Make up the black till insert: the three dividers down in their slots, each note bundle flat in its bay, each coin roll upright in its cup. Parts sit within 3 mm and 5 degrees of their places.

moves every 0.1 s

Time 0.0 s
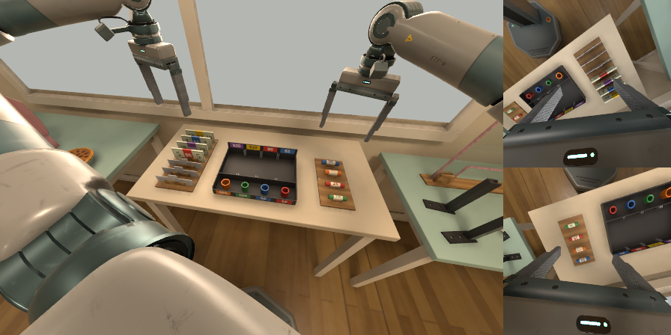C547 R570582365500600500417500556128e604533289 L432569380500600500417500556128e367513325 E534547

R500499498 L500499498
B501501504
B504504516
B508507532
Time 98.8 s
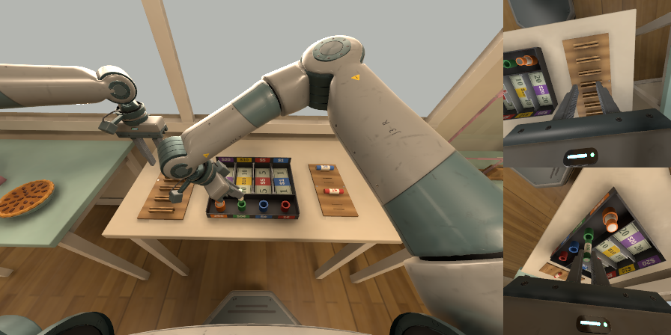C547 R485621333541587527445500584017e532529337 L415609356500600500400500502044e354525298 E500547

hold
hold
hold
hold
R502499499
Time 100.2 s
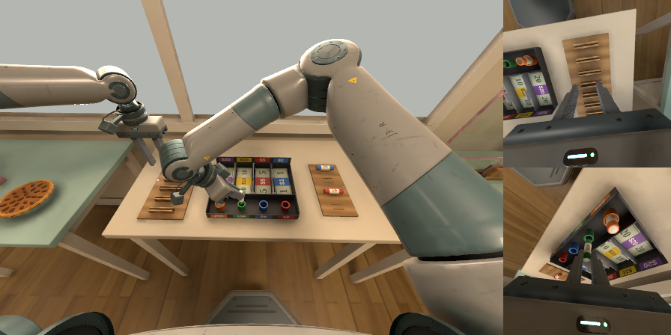C547 R485623333542587527445500584017e532531337 L415609356500600500400500502044e354525298 E500547

R500513499
R501515499500500500500
R501517498
R502518499
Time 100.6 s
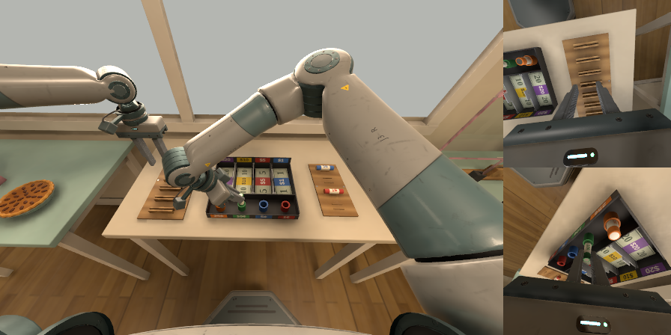C547 R485628333542587527445501584017e531534337 L415609356500600500400500502044e354525298 E500547

R501517499
R501512499
R501508499
hold
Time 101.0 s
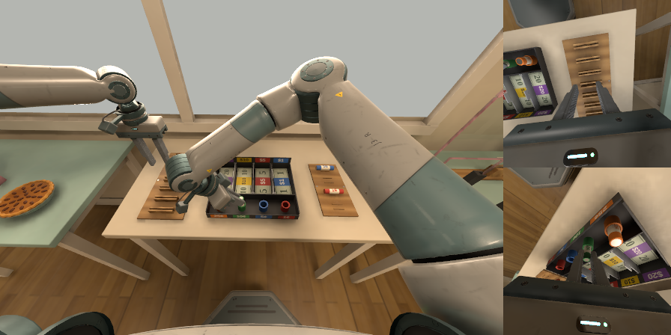C547 R486633333542587527445501583017e530538338 L415609356500600500400500502044e354525298 E500547

R501501499
hold
hold
R501500499500500501517
hold
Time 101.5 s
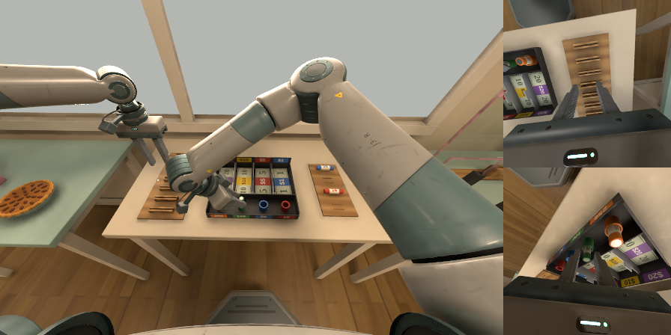C547 R485633333542587527445501583034e530538338 L415609356500600500400500502044e354525298 E500547

hold
R501499499500500500500
R500495499
R499488498
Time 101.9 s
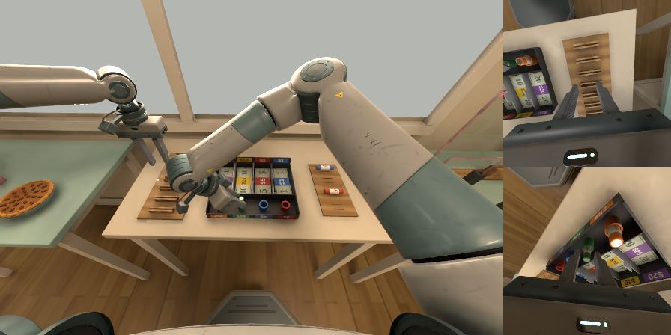C547 R485633333542587527445501583034e530538338 L415609356500600500400500502044e354525298 E500547

R502479499500500502500
R507472501499501504500
R519473507497503509507
R534481515495505515500
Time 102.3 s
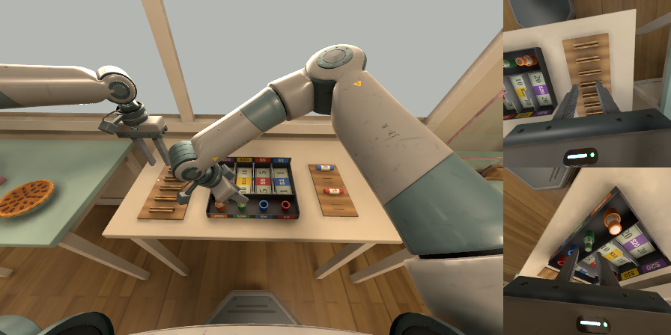C547 R488625334537589525446499584041e536533338 L415609356501600500400501502044e355525298 E500547

R547490522494506520500
R555496526494507523500
R557499527493508524500
R557499526493508524500e619518480
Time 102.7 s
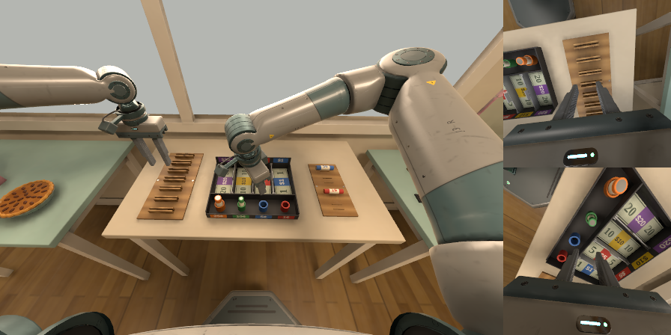C547 R505624342515598516454493589041e571534339 L415609356500600500400500502044e354525298 E500547

R557499527493508524500e615522470
R557499527494508524500e609525461
R557499527494508524500e601528454
R558499528494508525500e592530448
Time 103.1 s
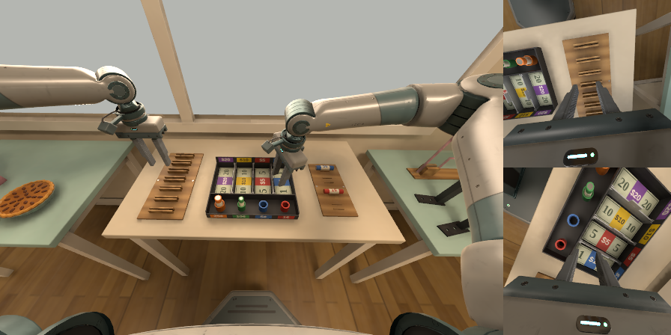C547 R522623352489599508465489593041e607541328 L414609356501600500400501502044e354525298 E500547

R558499528493508525500e580528446
R558499528493508525500e569530446
R557500527494507524500e558529448
R557499528494508524500
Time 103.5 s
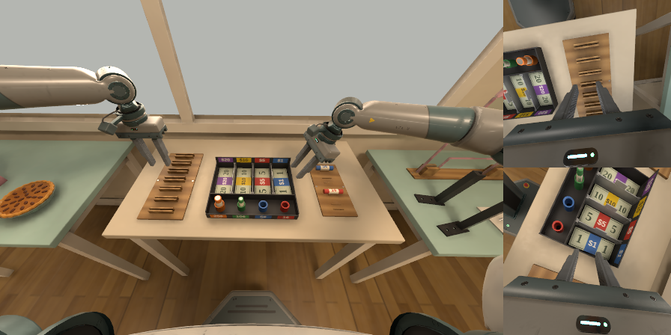C547 R541624361463593502476488596041e631551311 L414609356500600500400500502044e353526298 E500547

R557500528494508524500
R557500528494508524500
R557499528494508524500
R557499527494508524500
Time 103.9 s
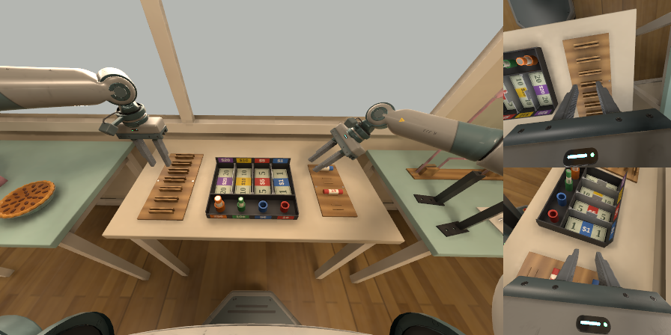C547 R559624370440580500488491599041e642560298 L414610356500600500400500502044e353526298 E500547

R556501527494508524500
R555504527494508524500
R552509526494507523500
R547513523495507521500
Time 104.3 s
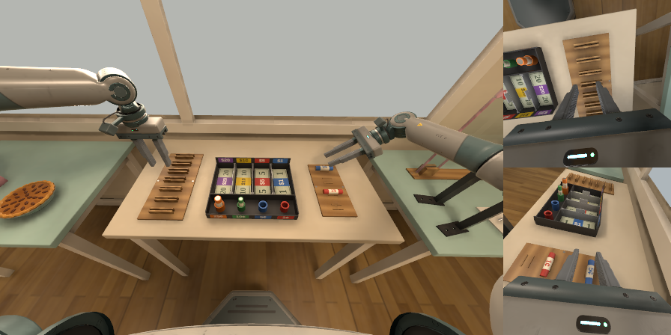C547 R577626379421561500498497600041e643569295 L414610356500600500400500502044e353526298 E500547

R537515518496505517500
R523515511498504511500
R511511505
hold
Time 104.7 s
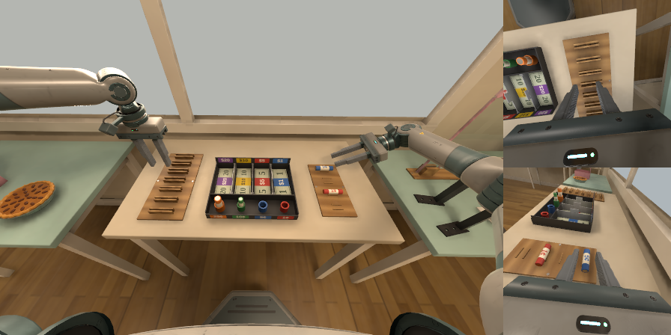C547 R585631383413550502502500600041e639576298 L414610356500600500400500502044e353526298 E500547

hold
R499500499500500500500
hold
R499499499
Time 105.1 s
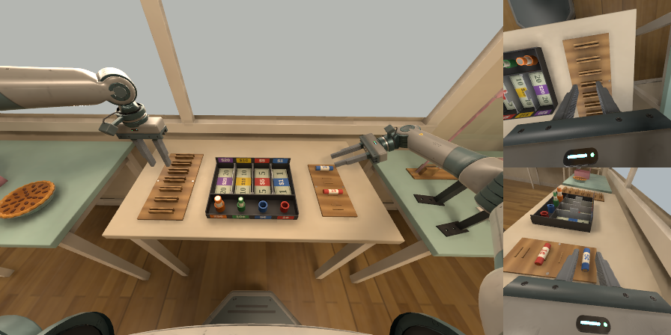C547 R585631383413550502502500600041e638577299 L414610356500600500400500502044e353526298 E500547

R500499499
R500503499
R500508499
R499517499
R499524500e491510509
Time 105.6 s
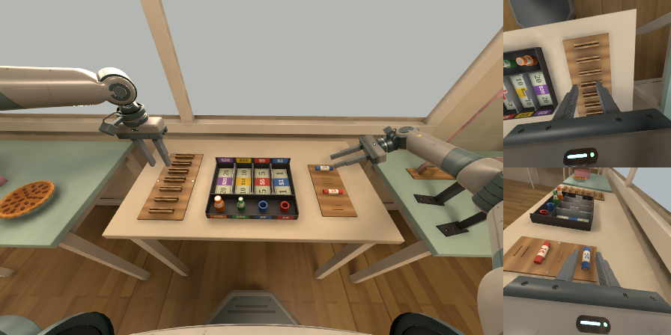C547 R585634383413550502502500600041e638578299 L414610356500600500400500502044e353526298 E500547

R499527500
R499524500
R500517499
R500510499
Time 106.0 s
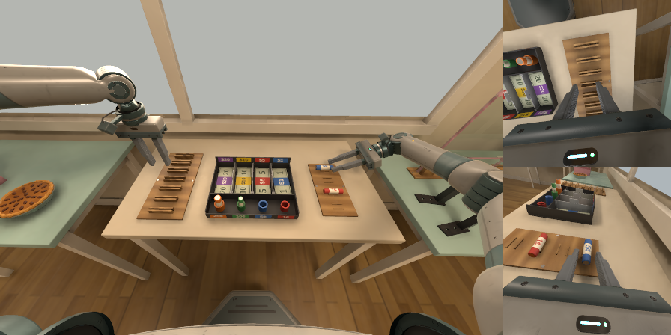C547 R585641383413550502502500600041e635581301 L414609356500600500400500502044e353525298 E500547

R500504499
R499501499
hold
R499499499500500500460
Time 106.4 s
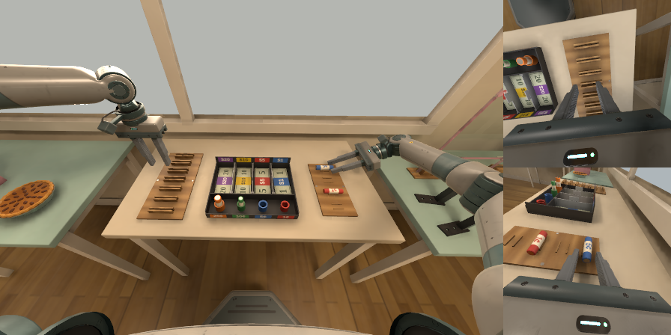C547 R585642383413550502502500600041e635581301 L414609356500600500400500502044e353525298 E500547

hold
hold
hold
R499498499
R499492498500500499500
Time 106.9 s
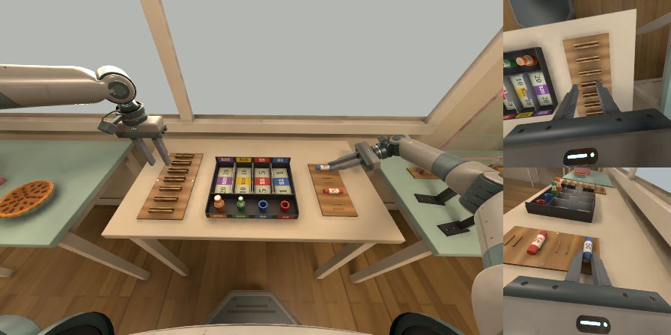C547 R585642383413550502502500600021e635581301 L414609356500600500400500502044e353525298 E500547

R497485497500499498500
R493472495502498494500
R488462492504496489500
R482457487505495484500
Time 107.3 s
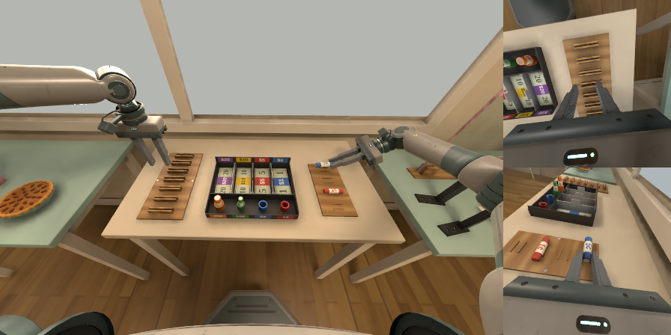C547 R582634382418557501499498600021e638576299 L414609356500600500400500502044e353525298 E500547

R476457483506494480500
R469465479506493478500
R464474476507493478500
R460482473507493478500
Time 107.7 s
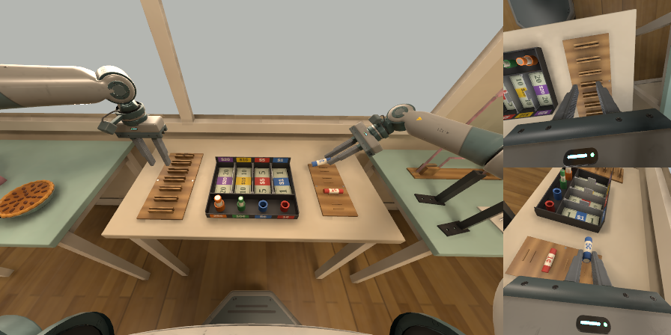C547 R573624376435576500491492599021e643563295 L414609356500600500400500502044e353525298 E500547

R457486471507492478500e496470509
R455488471506492477500
R455489470506492477500
R454490470506493477500
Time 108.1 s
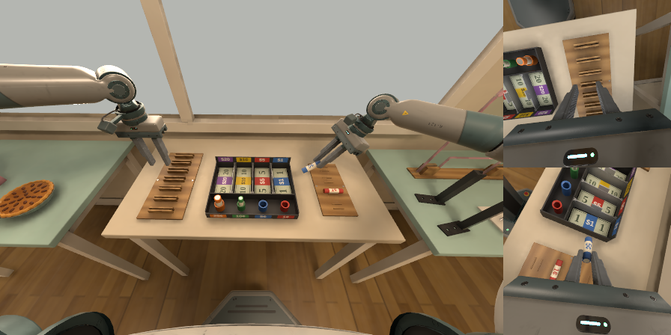C547 R558621367457590501480489597021e642554298 L414609356500600500400500502044e353525298 E500547

R455490470507493477500
R454490470507493478500
R455490470507493478500
R454491470506493478500
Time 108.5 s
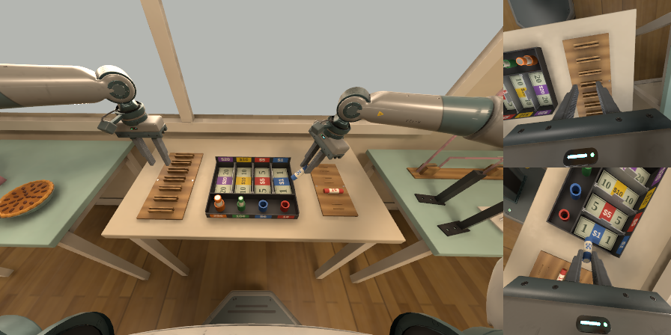C547 R544618357481598507469488594021e632545309 L414609356500600500400500502044e353525298 E500547

R454491469506493477500e437468549
R454492469506493477500e428467549
R454492469507493477500e418467547
R454492469507492477500e407471544
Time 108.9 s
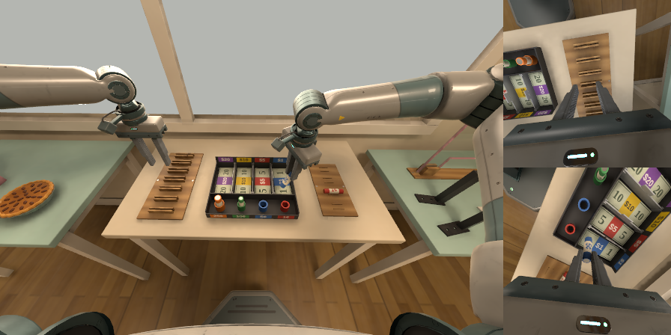C547 R529616348506599513459491591021e611535325 L414609356500600500400500502044e354525298 E500547

R454493469507492477500e399474539
R454495469507493477500e392476532
R455499469506493477500e390485525
R460504471506494479500e395492516
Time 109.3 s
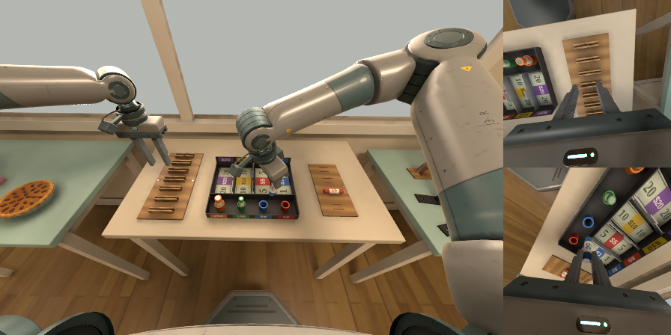C547 R514615338530593522450496586021e578526336 L414609356500600500400500502044e354525298 E500547

R465508475505494482500
R477511482504496488500
R487510489
R496507495
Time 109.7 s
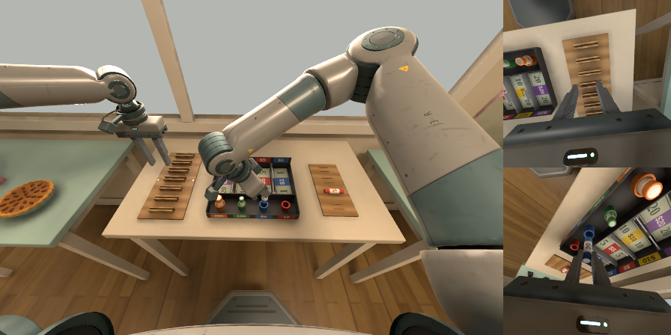C547 R507619333542587527446500584021e554527339 L415609356500600500400500502044e355525298 E500547

hold
hold
hold
R500499499500500499500
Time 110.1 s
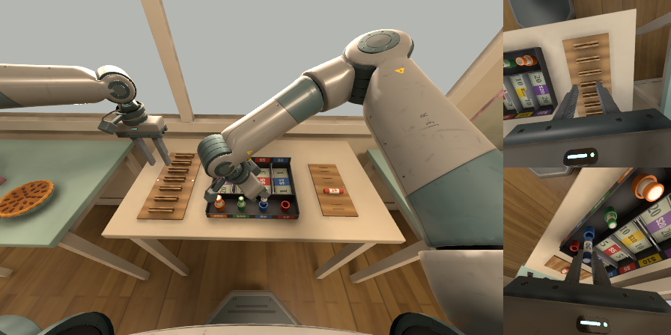C547 R506619333541587527446500584021e552527339 L415609356500600500400500502044e354525298 E500547

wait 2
R501498499
R501499499
R500501499
R500505499
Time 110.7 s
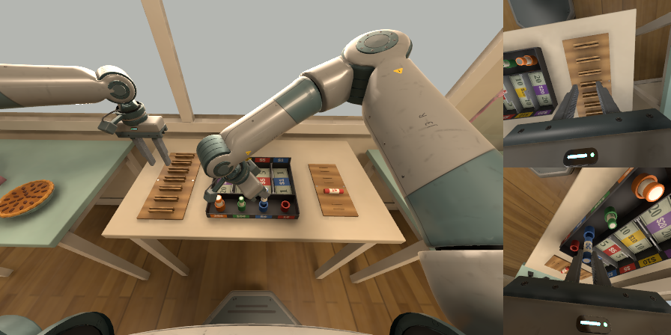C547 R506620333542587527446500584021e552528339 L415609356500600500400500502044e354525298 E500547

R501510499
R501513499
R501516499
R501519499
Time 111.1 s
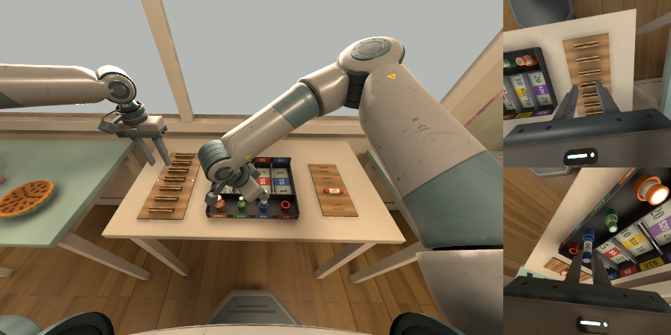C547 R506624333542587527446500584021e551531339 L415609356500600500400500502044e354525298 E500547

R501521499
R501518499
R501513499
R501508499
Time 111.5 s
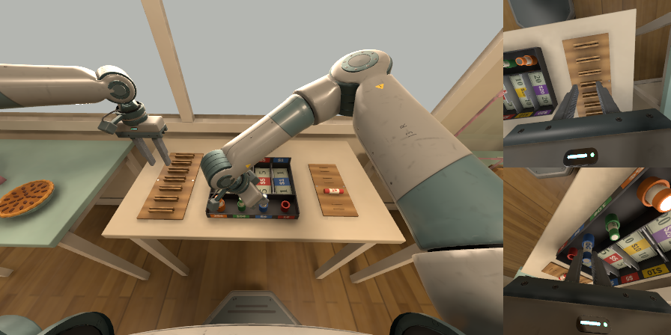C547 R506630333542587527446501584021e550535340 L415609356500600500400500502044e354525298 E500547

hold
hold
hold
R501500499500500501517
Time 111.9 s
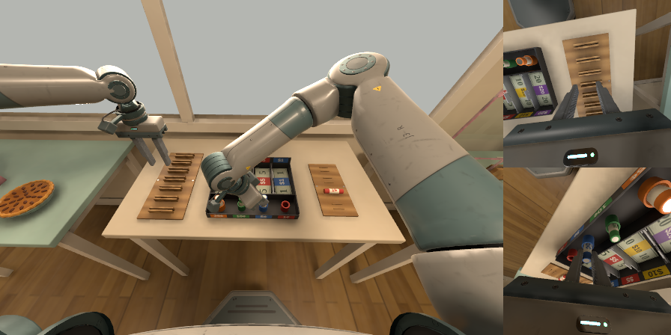C547 R506631333542587527446500584021e550536341 L415609356500600500400500502044e354525298 E500547

hold
hold
hold
R500495498
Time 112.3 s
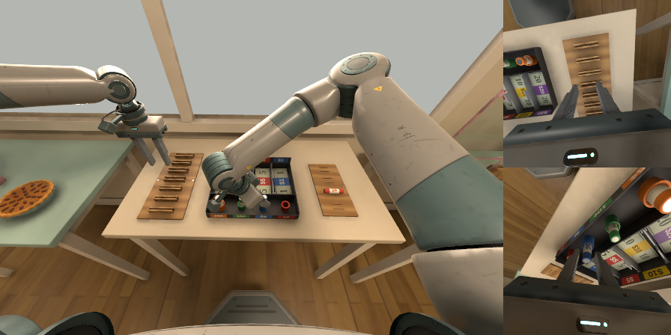C547 R506631333542587527446500584038e550536341 L415609356500600500400500502044e354525298 E500547

R499488498
R501479498500500501500
R505473499499501504500
R515474501497503509500
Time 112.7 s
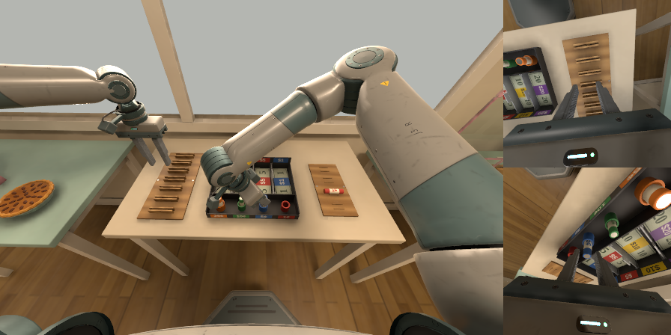C547 R506626333541587527446500584038e552533340 L415609356501600500400501502044e354525298 E500547

R526482504496505515500
R537491506494506520500
R543497508494507523500
R545499509493507524500e613513472
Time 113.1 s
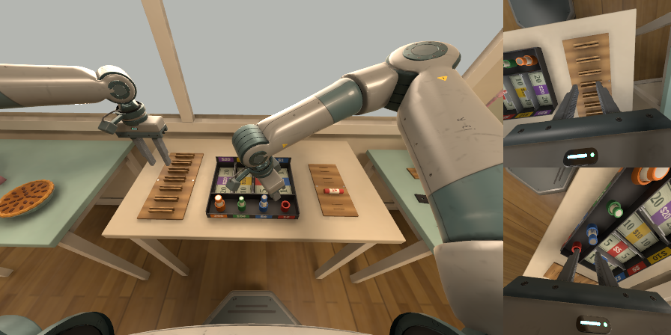C547 R516622334524595519452495587038e578532337 L415609356501600500400501502044e354525298 E500547

R545500509493507524500
R545500509493507524500
R545500509494508524500
R545500509494508524500
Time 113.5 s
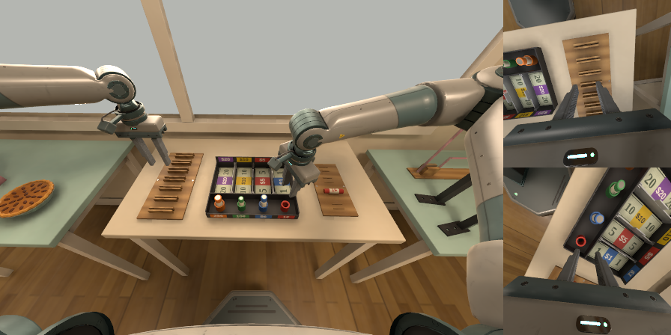C547 R530622338499599511461490592038e613538324 L414609356501600500400501502044e354525298 E500547

R546500509494508524500
R546500510493508525500
R546500510493508525500e564525430
R545501510493507525500
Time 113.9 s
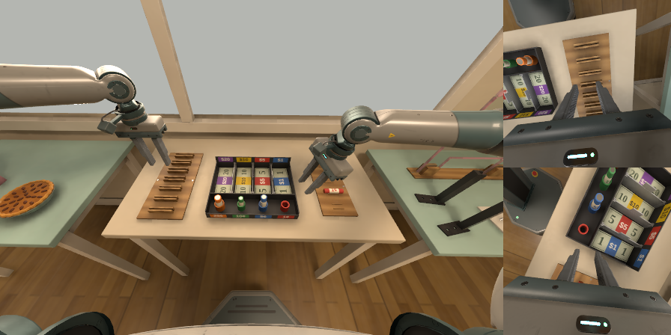C547 R544622341472596504473488595038e639547302 L414609356500600500400500502044e353525298 E500547

R545501510494507524500
R544501510494507524500
R544500510494508524500
R544501510493508524500
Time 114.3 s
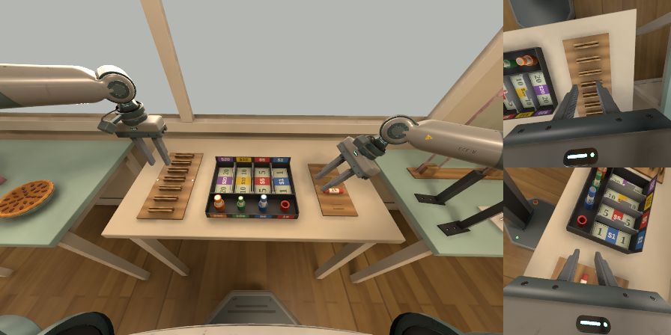C547 R558623345448585500483490598038e651554283 L414608357500600500400500502044e353525298 E500547

R544502510493508524500
R544504510494508524500
R544506510494508524500
R541509509495507523500
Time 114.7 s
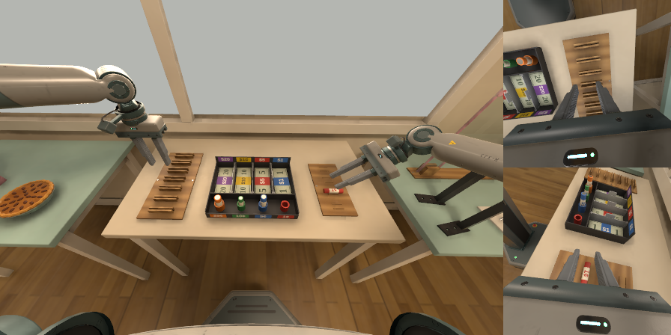C547 R573624348427568500494495600038e656560272 L414608357500600500400500502044e353525298 E500547

R537512508495507521500e500516497
R529513506496505517500e498513502
R518513504497504511500
R509510501
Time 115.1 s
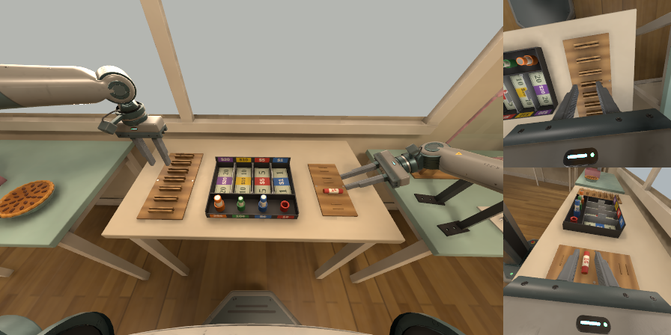C547 R583629350414551501501500600038e656565271 L414609357500600500400500502044e353525298 E500547

hold
hold
hold
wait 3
R498498500
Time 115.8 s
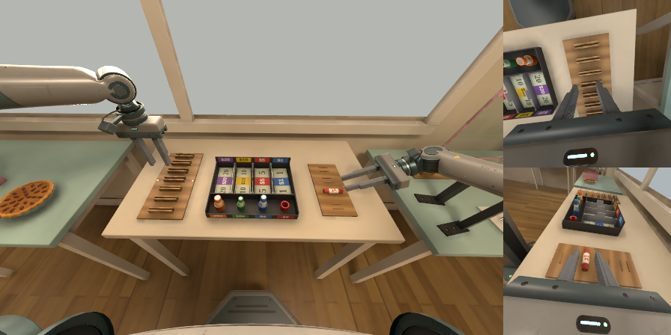C547 R584630351413550502502500600038e656566271 L414609357500600500400500502044e353525298 E500547

R497498500
hold
hold
hold
